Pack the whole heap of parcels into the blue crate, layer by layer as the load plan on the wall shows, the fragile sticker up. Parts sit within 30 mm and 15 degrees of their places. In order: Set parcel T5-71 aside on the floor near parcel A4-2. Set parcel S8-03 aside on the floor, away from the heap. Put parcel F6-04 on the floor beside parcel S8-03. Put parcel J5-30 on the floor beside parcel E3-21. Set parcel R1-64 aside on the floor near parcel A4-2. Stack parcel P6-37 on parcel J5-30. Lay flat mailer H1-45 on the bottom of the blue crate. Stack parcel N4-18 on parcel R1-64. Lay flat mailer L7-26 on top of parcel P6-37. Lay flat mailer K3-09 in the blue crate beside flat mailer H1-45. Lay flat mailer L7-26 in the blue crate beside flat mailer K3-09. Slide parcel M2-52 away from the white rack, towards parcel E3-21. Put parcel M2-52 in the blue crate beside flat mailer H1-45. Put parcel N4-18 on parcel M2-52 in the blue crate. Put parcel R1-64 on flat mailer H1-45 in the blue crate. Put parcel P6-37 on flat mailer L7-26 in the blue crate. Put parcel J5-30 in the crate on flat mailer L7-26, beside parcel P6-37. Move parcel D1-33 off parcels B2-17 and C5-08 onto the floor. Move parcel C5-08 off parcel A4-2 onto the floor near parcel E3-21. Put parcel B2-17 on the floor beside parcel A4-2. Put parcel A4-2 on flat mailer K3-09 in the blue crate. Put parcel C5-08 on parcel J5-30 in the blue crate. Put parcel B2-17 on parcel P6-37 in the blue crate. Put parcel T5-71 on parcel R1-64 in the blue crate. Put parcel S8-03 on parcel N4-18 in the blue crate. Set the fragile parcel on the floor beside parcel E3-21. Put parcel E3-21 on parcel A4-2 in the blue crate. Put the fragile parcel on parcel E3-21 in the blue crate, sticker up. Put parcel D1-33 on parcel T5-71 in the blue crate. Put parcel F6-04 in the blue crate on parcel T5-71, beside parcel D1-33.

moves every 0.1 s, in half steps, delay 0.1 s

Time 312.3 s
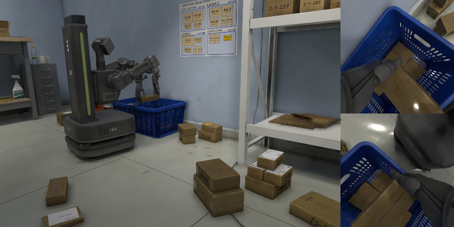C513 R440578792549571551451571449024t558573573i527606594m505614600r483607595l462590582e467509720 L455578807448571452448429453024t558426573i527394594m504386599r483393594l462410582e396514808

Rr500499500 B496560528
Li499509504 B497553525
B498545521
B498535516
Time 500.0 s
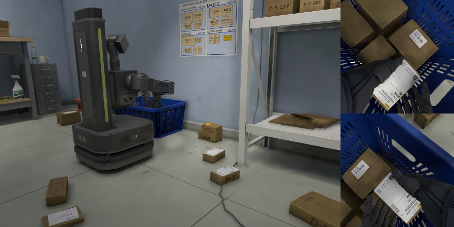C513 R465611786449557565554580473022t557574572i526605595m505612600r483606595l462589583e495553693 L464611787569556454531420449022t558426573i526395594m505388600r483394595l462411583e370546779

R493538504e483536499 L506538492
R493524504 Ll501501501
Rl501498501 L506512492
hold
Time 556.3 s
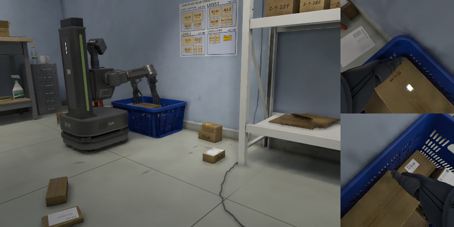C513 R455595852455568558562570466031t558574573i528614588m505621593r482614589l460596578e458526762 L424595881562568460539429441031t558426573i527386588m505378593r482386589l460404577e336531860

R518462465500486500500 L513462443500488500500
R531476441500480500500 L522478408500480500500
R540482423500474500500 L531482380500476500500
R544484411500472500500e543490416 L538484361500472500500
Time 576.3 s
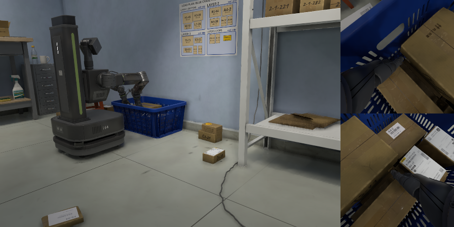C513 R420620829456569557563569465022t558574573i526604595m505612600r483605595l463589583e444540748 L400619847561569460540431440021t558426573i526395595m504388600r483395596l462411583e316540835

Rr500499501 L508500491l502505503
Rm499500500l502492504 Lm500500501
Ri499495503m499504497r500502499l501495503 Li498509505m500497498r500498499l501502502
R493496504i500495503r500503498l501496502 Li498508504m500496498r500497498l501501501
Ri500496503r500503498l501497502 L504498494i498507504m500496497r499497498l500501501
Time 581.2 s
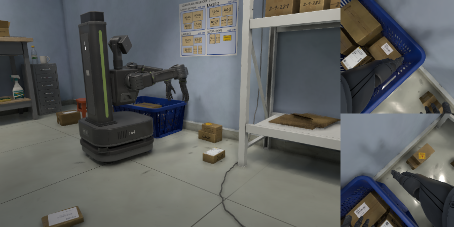C513 R525580778452567557562572468031t558574573i528613588m504622593r482614589l461596577e515526689 L513580788563567460540428443031t558426573i527387589m505378593r482385589l461404578e417523801

B523433474
B522436476
B521440477
B519445479
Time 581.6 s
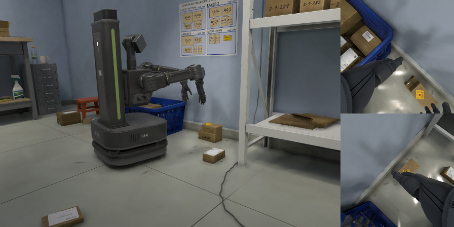C513 R556580753457567561559572464031t558574573i528613588m504622593r482614589l461596577e540526665 L546580764560567456535428440031t558426573i527387589m505378593r482385589l461404578e451523784

B517451481
B515458484
L498498501 B513465486
B510472489
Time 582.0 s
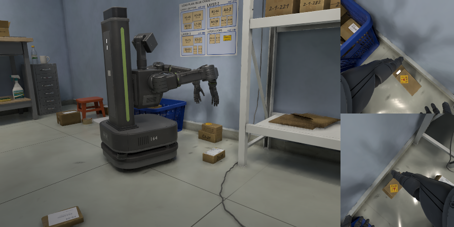C513 R578580734460567563557572461031t558574573i528613588m504622593r482614589l461596577e558526645 L568580746557567453532428438031t558426573i527387589m505378593r482385589l461404578e475523769

B507479492
B504487496
hold
hold
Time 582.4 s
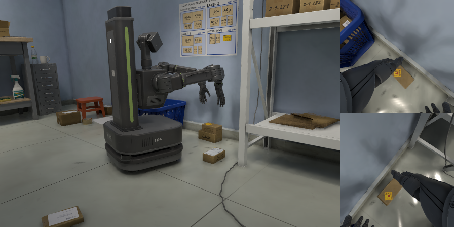C513 R586580726461566564556572459031t558574573i528613588m504622593r482614589l461596577e566526636 L576580738557567452531428437031t558426573i527387589m505378593r482385589l461404578e486523762

hold
hold
hold
R501518508500498500500 L501518508500498500500
R502536518500496500500 L499536517500494500500
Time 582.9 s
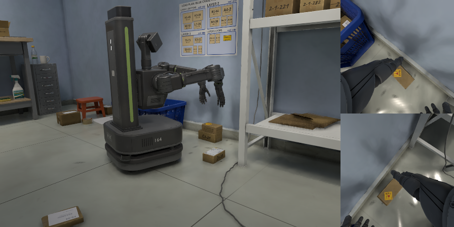C513 R585580726461567564557572459031t558574573i528613588m504622593r482614589l461596577e566526636 L576580738557567452531428438031t558426573i527387589m505378593r482385589l461404578e486523762

R504558524500494500500 L501558521500492500500
R503570522501494497500 L498570520
R503584514 L500582513502496499500
R501594508 L498594507
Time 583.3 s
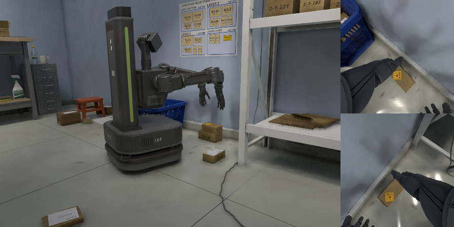C513 R586587729460567563557572461031t558574573i528613588m504622593r482614589l461596577e565531640 L576587741558567453533428439031t558426573i527387589m505378593r482385589l461404578e486526763

R501602502 L499602503
R498600501500500500500 L498600501
R497582499 L497582499
R499560498 L497560499
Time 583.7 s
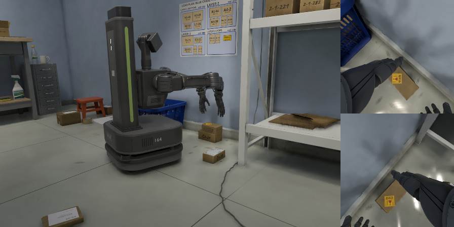C513 R586602731459567562558572462031t558574573i528613588m504622593r482614589l461596577e564539643 L576602742558567454533429438031t558426573i527387589m505378593r482385589l461404578e488534762

R499534498 L499534498
hold
hold
hold
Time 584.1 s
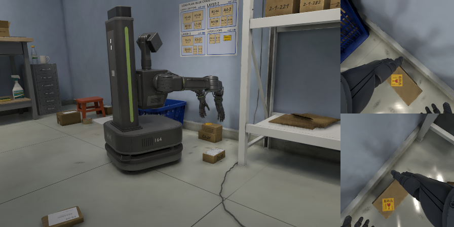C513 R586610730459567562558572462031t558574573i528613588m504622593r482614589l461596577e563543644 L576610742558567454533429438031t558426573i527387589m505378593r482385589l461404578e489538761

hold
R500526500 L500526500
R500552500 L501552502
R500568500 L501568502500498500500
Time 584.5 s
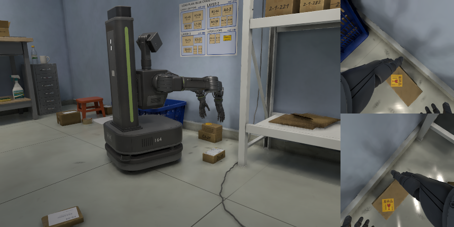C513 R586612730459567563558572462031t558574573i528613588m504622593r482614589l461596577e563544644 L576612742559567454533429438031t558426573i527387589m505378593r482385589l461404578e489538761

R500566500 L500566500
R500562500 L500562500
R498562501 L498560501
R500552500 L498552501
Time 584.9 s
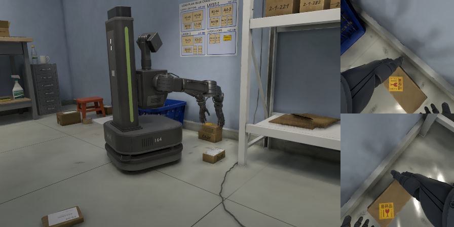C513 R586622731459567562558572462031t558574573i528613588m504622593r482614589l461596577e561550646 L576622742559567454534428439031t558426573i527387589m505378593r482385589l461404578e490545759

R498540501i499498502m500497502r500497503l500498501 L498540501i500503502l500501500
R495522504i500499500m500499501r500499501l499500500 L503522495i500503503m500503502r500502501l500502502
R494510506i500498502m500496503r500497503l500498502 L508510491i499505504m500505504r500505504l500503502
R491502510i499495504m500493506r500495504l501496503 L509504489i499506504m500503502r500503502l501503502e513502487
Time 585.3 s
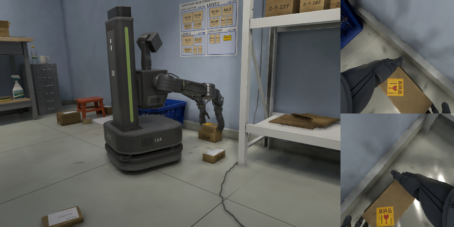C513 R586628731459567562558572462030t558574573i527612589m504620594r482613591l460596578e558555649 L576628742559567454534428439029t558426573i527389591m505380595r482387590l461405579e491549758

R489500510t499501499i499491506m500490507r501492506l502494505 L511500488i499505503m500505503r501505503e513502487
Ri499492505m500489507r501492505l502495503 Lm500505503r501505503l501504502e509498490
Ri499492505m500490505r501492504l502494504 Lm499500500r500499500l500501501
Rt498501499i499491505m500491505r501493504 Lt498499499i500506504m500501501r500501501l500503502
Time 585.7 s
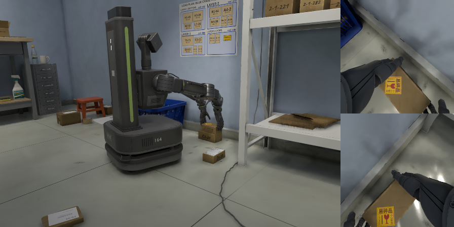C513 R585629732460567562559571461023t557575572i527607593m504613600r483607595l462591582e558556650 L577629741559567455534429438025t558426573i527392592m505385598r483391593l462407580e493549756

Rt501499500i499499501m501500500r500499500l501499501 Lt497498499i499508505m500503502r500503502l501504503
Ri499500500 Lt496497499i499510506m500506504r501506504l501506505
Rm500501499 Lt496497499i499510506m500506504r501506504l502507505
Ri499497502l501498501 Lt496497499m500509505r501507504l501505504
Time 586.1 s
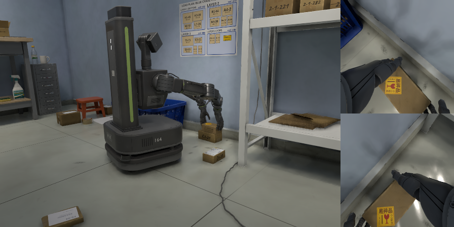C513 R585629732460568562559571461024t557574572i527608593m505614599r483608594l462592581e558555650 L577629741558568455534429438021t554424572i526393593m505386599r483392594l462408581e493549756

Ri499495503m500498502r500497502l501496502 Li499509505l501504502
Ri499494504m500497502l501495503 L504496492t505504501i500501501m499500500r500501500l500502501
R493488504m501496503r501496503 L504486492m500499499
R494474506i499493505m501496503r501495503l501494504 L504474492l501502501
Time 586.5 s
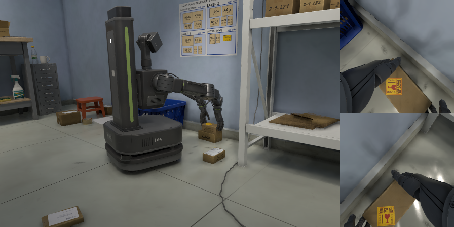C513 R585629732460568562559571461025t557574572i526608592m504614599r483608594l462592581e558555650 L577629741558568455534429438020t554424572i527394594m505387600r483393595l462409582e493549756

R493450504m501496503r501495503 L504450494m500501501r500502502
R493426504i499493504l502495503 L504426494l501504503
R489410504m500496502r500496503l502495503 L499410492i500504503m500503502r501504503l501505503
R482402502i499493504 L492402490i500505503r501505503l501506504
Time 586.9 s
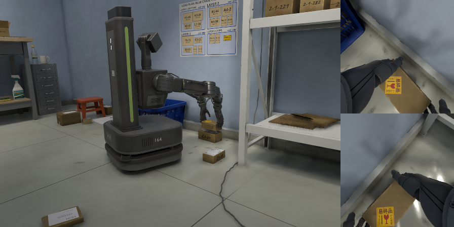C513 R585622732460568562559571461023t557574572i527606594m505613600r483606595l462590582e560552648 L577622741558568455534430438025t557426572i527392593m505385599r482392594l462407580e492545757

R460420494e523438473 L471418482497498497500i499506504m500504502r501505503l501507504
R435444488503496503500l501495503e522446465 L447442474i499506504m500504503r501505503l501507504
R409470480e521456461 L421468465497496497500i499507504r501505503l501507504
R389486476501494504500 L402484459497494497500r501505503l502507504
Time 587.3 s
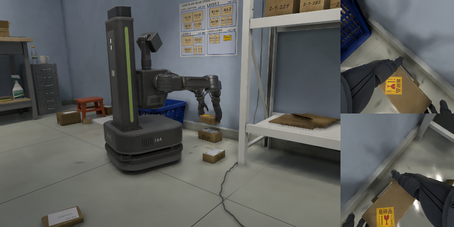C513 R580610730460568562560570461022t557574572i527606594m505612600r483606596l462590582e563542644 L572610739559568456535430438024t557426572i526393593m505387599r483393595l462409581e488537762

R377492472501494504500 L390492455497494497500m500504502r501506503l502508504
R370496470501492504500i498493504m501497501r501496502 L383496453497494497500i500507504m500504502l502508505e436478536
R367498469503492503500 L380496452497494497500
R369500468503492503500 L383498453495492497500
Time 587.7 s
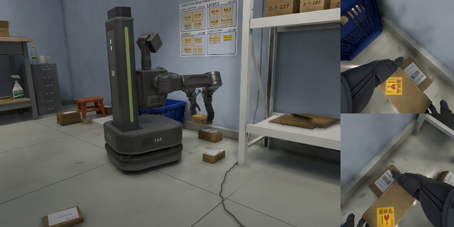C513 R563610725458568560561570463023t557574572i527606594m505612600r483606595l462590582e566536638 L554610734560568458537430439023t557426572i527394594m505388600r483394595l462410582e478533768

R381512472504492505500i498492504m500497502l502494504 L392512456
R397528477 L411530462495494497500i499507504r500505503
R423560486502496506500r500495503l502493504 L437558470l502508504
R449586494 L466584480
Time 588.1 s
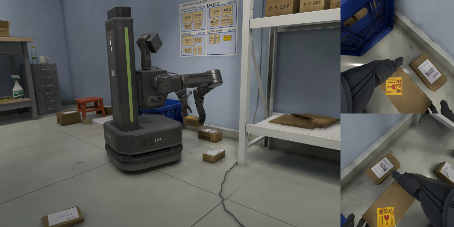C513 R547612721456568559562570465022t557574572i526605594m505612600r483606595l462590583e566534637 L538612729562568460539430440022t557426572i527395594m505388600r483395595l462410583e469532773

R468604500 L485602486e516566492
R480610503i499492505 L498610488e525568487
R485596505 L503594491
R487574504 L506572492
